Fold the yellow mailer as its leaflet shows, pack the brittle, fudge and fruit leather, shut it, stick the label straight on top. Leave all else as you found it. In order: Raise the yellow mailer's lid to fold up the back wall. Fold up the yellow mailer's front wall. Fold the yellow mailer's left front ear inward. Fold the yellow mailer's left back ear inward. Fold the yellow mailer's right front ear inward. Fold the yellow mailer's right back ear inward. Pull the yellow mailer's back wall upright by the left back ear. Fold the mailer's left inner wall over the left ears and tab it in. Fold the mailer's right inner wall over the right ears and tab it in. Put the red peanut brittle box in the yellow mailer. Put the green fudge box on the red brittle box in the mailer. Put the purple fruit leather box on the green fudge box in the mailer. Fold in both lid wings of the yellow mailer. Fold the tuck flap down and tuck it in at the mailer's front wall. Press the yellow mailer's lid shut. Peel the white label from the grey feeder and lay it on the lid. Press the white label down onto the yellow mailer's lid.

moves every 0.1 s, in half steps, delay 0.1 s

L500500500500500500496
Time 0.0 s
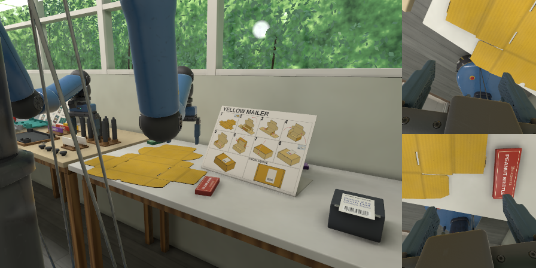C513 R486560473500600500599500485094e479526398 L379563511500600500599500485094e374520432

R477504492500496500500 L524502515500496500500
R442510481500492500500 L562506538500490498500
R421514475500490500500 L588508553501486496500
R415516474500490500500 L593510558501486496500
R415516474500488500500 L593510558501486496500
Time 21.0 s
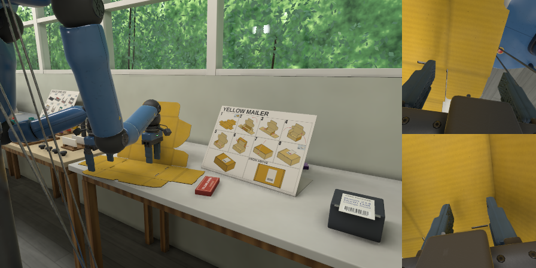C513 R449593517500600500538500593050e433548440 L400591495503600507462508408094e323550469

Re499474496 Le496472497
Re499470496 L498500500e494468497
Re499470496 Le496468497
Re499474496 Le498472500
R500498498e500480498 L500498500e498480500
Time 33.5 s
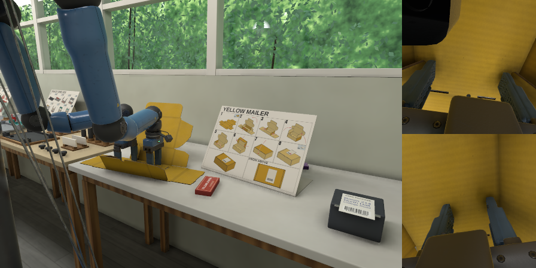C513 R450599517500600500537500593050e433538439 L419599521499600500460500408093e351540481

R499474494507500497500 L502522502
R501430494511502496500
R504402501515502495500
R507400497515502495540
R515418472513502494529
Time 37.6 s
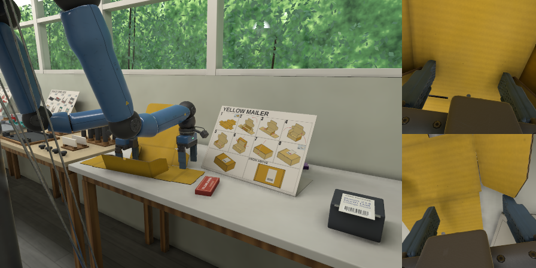C513 R489593510502600498538501592094e446535443 L419599521500600500460500408093e351540481

R459504478510492522500
R459504448506490513500
R461508436501486504500
R458516443498486498500
R452514461495490493500
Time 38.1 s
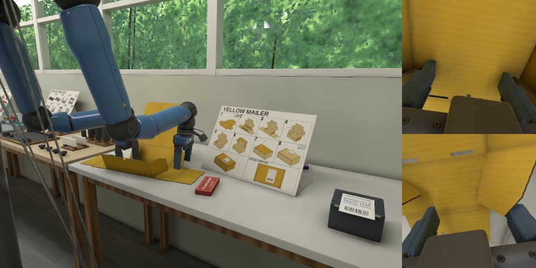C513 R479594503490599505530498595094e440539433 L419599521500600500460500408093e351540481

R447514488492504488500
R443516514492516488500
R444514526494516491500
R444510526495512495500
R446508527498506498500
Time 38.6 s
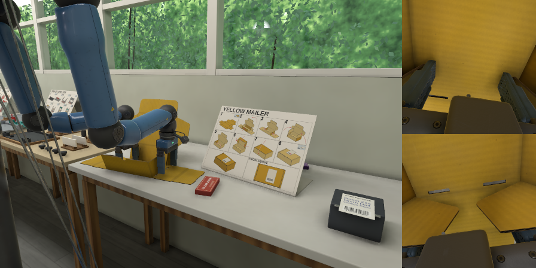C513 R465596502499600501536500593094e434540429 L419599521500600500460500408093e351540481

R444506526
R444506528
R448506527
R470518517
R493528507
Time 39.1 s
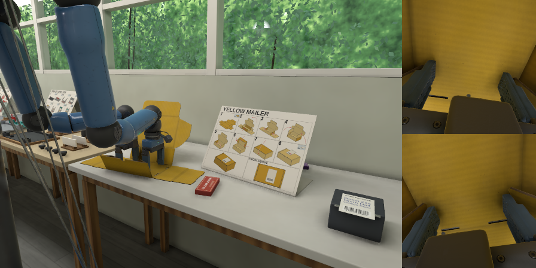C513 R450598508501600500539500592094e432540431 L419599521500600500460500408093e351540481

R502522502
R502518502
R502512502 L500514502
R502508502500500500490 L500508502498500500490
R502506502500500500490 L500506502498500500490
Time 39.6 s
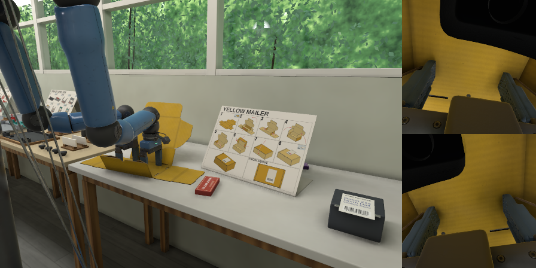C513 R449599509500600500539500592094e432540432 L419599521500600500460500408093e351540481

R502506502500500500490 L500506502500500500490
R502506502500500500460
R502506502500500500490 L500506502500500500490
R504506501500500500460 L500506502500500500490
R502506500500500500460 L500506502500500500490
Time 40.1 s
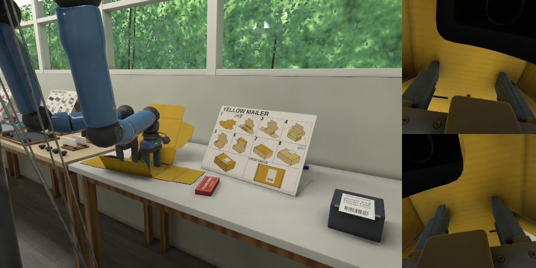C513 R449599509500600500539500592056e432540432 L420599521500600500461500408083e351540481

R502506500500500500490 L498506502500500500490
R502506500500500500490 L498506502500500500490
R502506500500500500460 L498506502500500500490
R502506502500500500460 L498506502500500500490
R502506498500500500460 L500506502500500500490
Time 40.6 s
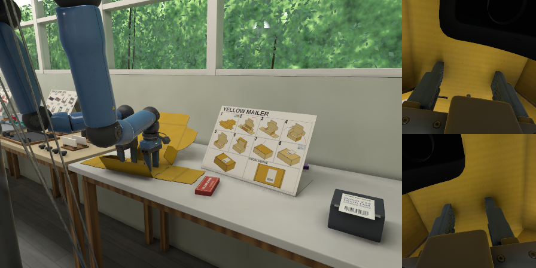C513 R449599510500600500539500592057e432540432 L420599521500600500461500408063e350540481

R502506498500500500460 L500506502500500500490
R502506500500500500460 L500506502500500500490
R502506500500500500463 L498506500500500500460
L500506500498500500460
L502506502500500500470
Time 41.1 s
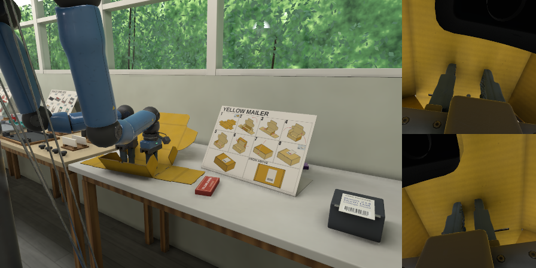C513 R449599509500600500539500592018e432540431 L419599521500600500461500408030e350540481

L502506502500500500500
hold
R500506500 L498506500
R500498500500500500540 L498500500
R500460500 L498462502500498500500
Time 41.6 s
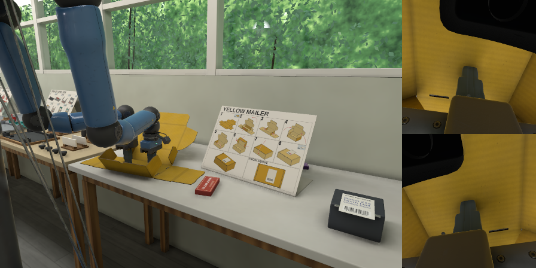C513 R449599509500600500539500592000e432540431 L420599521500600500461500408000e351540481

R500414498502500498540 L499422504502490498500
R498394491511500496540 L502416509507468495500
R498400479518500493540 L502430513512446492500
R507428452520500491540 L503442517514436490500
R515460428520500491540 L503450519512434488500
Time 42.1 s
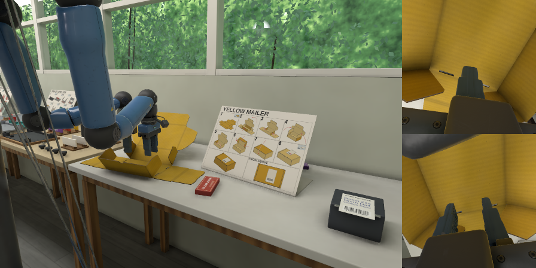C513 R449579507503600508539492592045e431541427 L420583523503600505483506402000e350540481

R522488413518500491535 L501462527511434486500
R525504411514500492500 L499474536511434484500
R514506444507500495500 L498484546509436483500
R504502480 L496494556508436481500
L495500562508436479500
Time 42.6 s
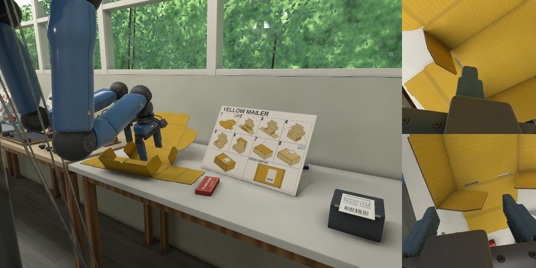C513 R454575487509597522538476589094e424540402 L420573532509598520546514412000e349540481

L495500562506436477500
L495498558507436475500
L494498552507442475500
L494498531503464484500
hold
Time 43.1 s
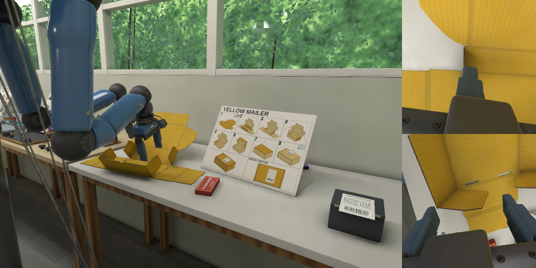C513 R454575487510597522537476590094e423540402 L418573548515593533590502456000e348540482

hold
hold
hold
hold
R498498498
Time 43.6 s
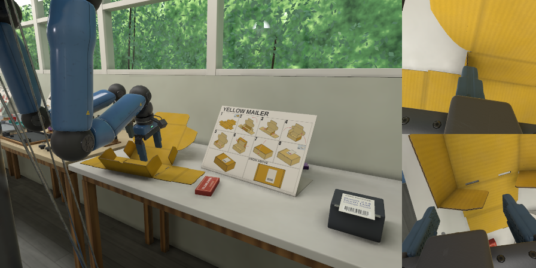C513 R454575487510597522537476590094e423540401 L418573549515593534592500461000e348540482

L498498498
R498500498
L500500500
hold
R502500502
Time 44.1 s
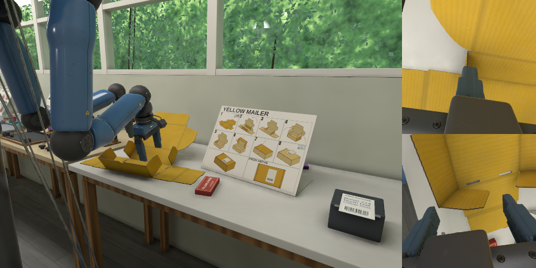C513 R454575487510597522537476590094e423540401 L418573549515593534592500461000e348540482

R510498520 L505510517
R521498540 L512524537500498500500
R517510538 L509532528
R509524520 L503532507
R504520509 L494518487
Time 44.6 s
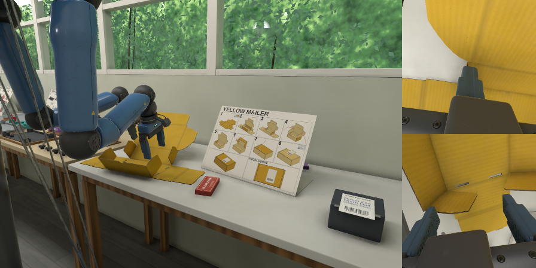C513 R457575493510597522537476590094e425541408 L419577554514593534592500461000e351540484

R504510509 L488502475
R507510518502500500500 L487496469
R510510524 L488498467500500500500
R511512527 L486502465
R513512529 L483506462
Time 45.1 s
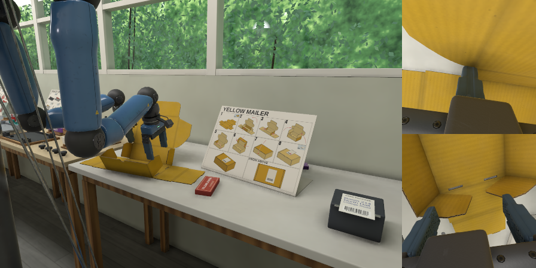C513 R458577497509597521537477590094e427541413 L416579548515593535592500461000e346541480

R511514527 L483512460
R510516522 L485516463
R506518513493500505500 L490514478
R503522507480500509500 L497510493
R501526504475500512500
